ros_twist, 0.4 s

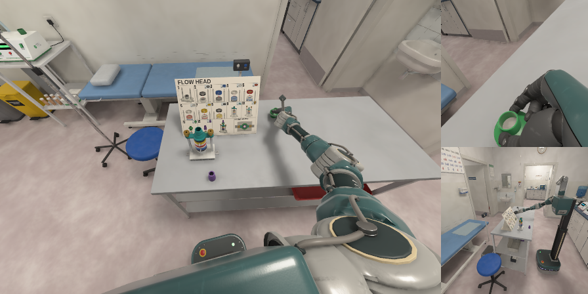R 722 -500 905, 79 13 -59, 15 -99 -1, 14, tips 15 26 125, 15 67 126, 6 44 75, -10 40 66, -22 39 60. Base. Head -13 55. Camera 124 -21 1514, 55 -12 -82, -22 -98 0

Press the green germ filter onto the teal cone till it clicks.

twist: {linear: {x: 0.002, y: 0.000, z: 0.037}, angular: {x: 0.00, y: 0.00, z: 0.00}}
gripper: {position: 0.000}
thumb: {thumb_x: 0.002, thumb_y: 0.021, thumb_z: -0.011}
index: {index_x: 0.004, index_y: -0.034, index_z: -0.014}
middle: {middle_x: 0.000, middle_y: 0.000, middle_z: -0.010}
ring: {ring_x: 0.000, ring_y: 0.000, ring_z: -0.006}
little: {little_x: 0.002, little_y: 0.000, little_z: -0.008}
cmd_vel: {linear: {x: 0.000, y: 0.000}, angular: {z: 0.000}}
head: {pan: 0.00, tilt: 0.00}
